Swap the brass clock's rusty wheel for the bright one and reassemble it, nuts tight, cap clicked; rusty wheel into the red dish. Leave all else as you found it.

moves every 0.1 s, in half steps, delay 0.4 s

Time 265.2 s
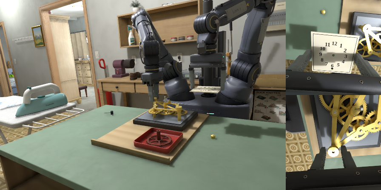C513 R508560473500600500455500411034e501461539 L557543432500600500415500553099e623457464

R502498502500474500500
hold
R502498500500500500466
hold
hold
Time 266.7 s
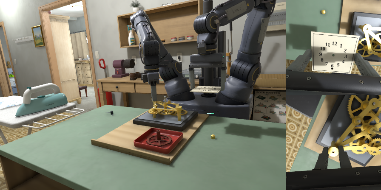C513 R508560473500600500494500400022e499461540 L557543432500600500415500553099e623457464

R500500502500610500500
R500500502500610500500
R500500502500608500500
R500500502500608500500
R500500502500610500500e504498497
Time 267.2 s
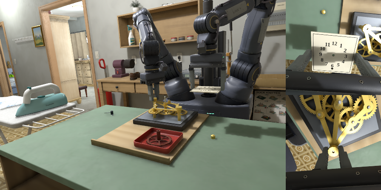C513 R508560473500600500415500447022e503460539 L557543432500600500415500553099e623457464

R500500502500608500500
R500500502500608500500
R500500502500608500500
R500500502500608500500
R500500502500606500500
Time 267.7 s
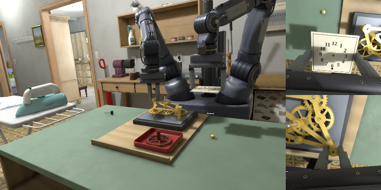C513 R508560473500600500408500540022e506458539 L557543432500600500415500553099e623457464

R500500502500592500500
R500500502500576500500
R500500502500568500500
R500500502500560500500
R500500502500538500500
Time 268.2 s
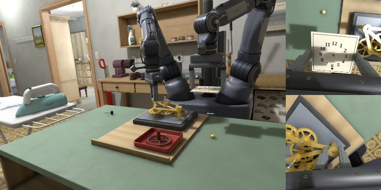C513 R508560473500600500479500598022e509457538 L557543432500600500415500553099e623457464

hold
hold
hold
R500500502500512500500
R500500502500522500500
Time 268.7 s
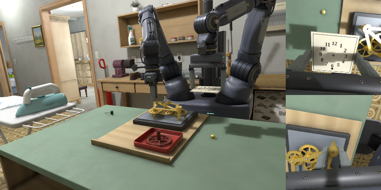C513 R508560473500600500533500595022e511457537 L557543432500600500415500553099e623457464

R500500502500528500500
R500500502500526500516
hold
R500500502500508500500
hold
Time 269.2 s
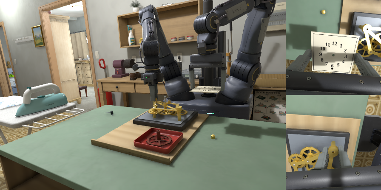C513 R508560473500600500541500591022e511457537 L557543432500600500415500553099e623457464

hold
hold
R502496502
R502492502
R502486500
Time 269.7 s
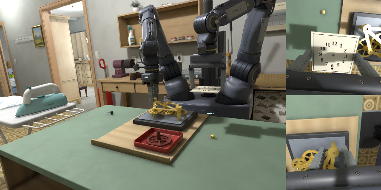C513 R508560473500600500550500586038e511456537 L557543432500600500415500553099e623457464

R502476500
R498468502498498500490 L498498504
R481464508498494500500 L480498512
R460464517500490500500 L457496525
R430480528500484500500 L433494536
R409498535500480500500 L418494545
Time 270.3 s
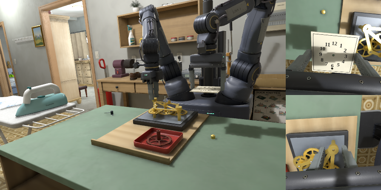C513 R508557473500600500550500586038e512456538 L557543432500600500415500553099e623457464

R399514538500478500500 L405496551
R397520538500478502500 L401496555
R399524538500478502500 L405502553
R401526538502478502500 L414512548e428524497
R403530537500478500500 L435526535
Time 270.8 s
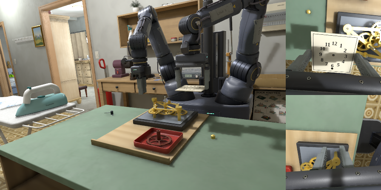C513 R492552479501600500539500592028e510456545 L542542439501600500415500553099e614458463

R405536535500476500500 L459534521
R418546532500476502500 L483530510
R433554524500478502500 L498522504
R456556517500482502500 L504512500
R479550510500486502500
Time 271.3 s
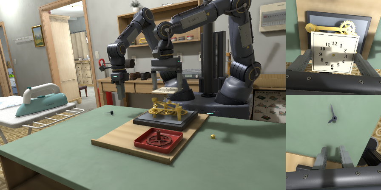C513 R466559488501600500520500598028e504459544 L520546451501600500415501553099e595464463

R496530503500492502500
hold
hold
R502496500500500500500
hold
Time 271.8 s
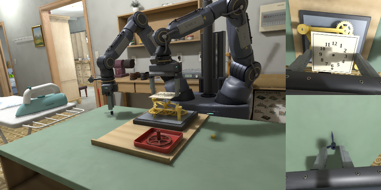C513 R453573493500600500504500600028e496464538 L519550452500600500415500553099e592465462

hold
R504498500
hold
R504500500
R502502500 L502502502
R502506500 L502506502
R502510502 L504508500
R504514502 L504510500
